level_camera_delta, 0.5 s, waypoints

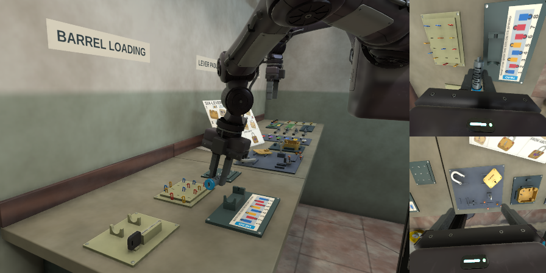R 294 38 1157, 0 100 0, 43 0 90, 110. L 39 234 649, -18 98 7, 83 19 -52, 21. Base. Camera 325, 0 19 98, 100 -3 0

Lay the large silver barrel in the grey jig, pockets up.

R500500501500500500500 L548517517512490513479 B500500500
